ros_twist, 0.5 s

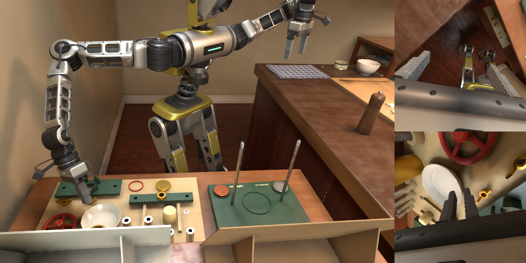R 142 -594 63, 45 4 -89, -89 -8 -45, 15. L 318 256 411, 0 0 -100, 0 -100 0, 110. Base. Camera 775 -802 703, -57 63 -54, 72 69 5

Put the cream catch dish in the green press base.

right_twist: {linear: {x: 0.017, y: 0.002, z: -0.034}, angular: {x: 0.00, y: 0.00, z: 0.00}}
right_gripper: {position: 0.015}
left_twist: {linear: {x: 0.000, y: 0.000, z: 0.000}, angular: {x: 0.00, y: 0.00, z: 0.00}}
left_gripper: {position: 0.110}
cmd_vel: {linear: {x: 0.000, y: 0.000}, angular: {z: 0.000}}
